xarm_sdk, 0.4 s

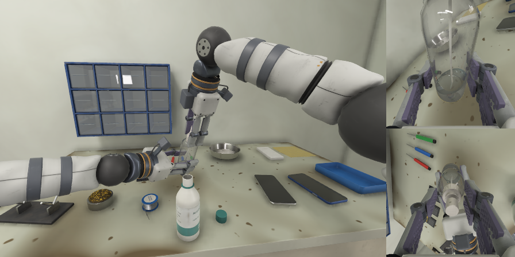R 575 -60 189, 45 14 -88, -83 -29 -47, 42. L 622 -47 92, 63 -75 -22, -74 -49 -45, 48. Camera 147 -11 308, 97 -12 -23, -12 -99 0
right.set_servo_cartesian([574.8, -60.4, 188.6, -152.1, -1.0, -71.3])
right.set_gripper_position(298)
left.set_servo_cartesian([622.3, -47.3, 92.0, -115.7, -59.9, -117.3])
left.set_gripper_position(341)

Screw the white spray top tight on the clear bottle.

right.set_servo_cartesian([574.8, -60.4, 188.5, -152.1, -0.9, -71.3])
right.set_gripper_position(149)
left.set_servo_cartesian([622.2, -47.3, 92.3, -115.7, -59.9, -117.4])
left.set_gripper_position(289)
